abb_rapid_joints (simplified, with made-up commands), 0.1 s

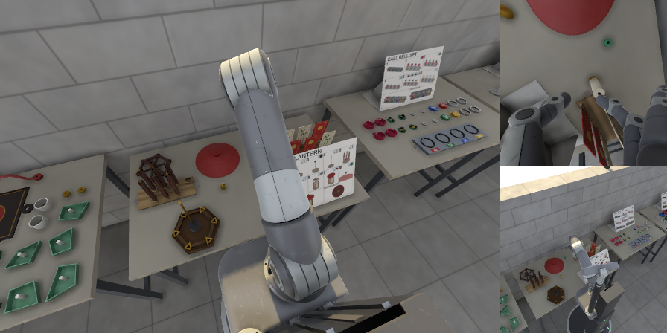R joints -6 47 -27 90 7 55 -12, 652 -157 938, 0 -7 -100, 86 -51 4, 45, tips 0 -35 176, 30 122 159, 0 33 178, -30 125 157. Torso joints 821. Base. Camera 9 133 1680, 55 -19 -81, -33 -95 0
MoveAbsJ [-5.7,47.0,-27.1,90.2,7.4,54.8,-12.5], v10, fine, tool0;
g_MoveTo 45.3;
Set_thumb [0.0,-35.4,176.0];
Set_index [30.3,122.2,159.3];
Set_middle [0.0,33.3,177.9];
Set_ring [-30.3,124.9,156.7];
Set_torso [821.2];
Set_base [0.0,0.0,0.0];

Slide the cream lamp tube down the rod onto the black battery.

MoveAbsJ [1.4,50.4,-23.4,84.8,8.7,54.9,-19.8], v300, fine, tool0;
g_MoveTo 45.6;
Set_thumb [0.0,-36.2,176.1];
Set_index [30.3,125.7,156.7];
Set_middle [0.0,33.3,178.7];
Set_ring [-30.3,124.7,156.9];
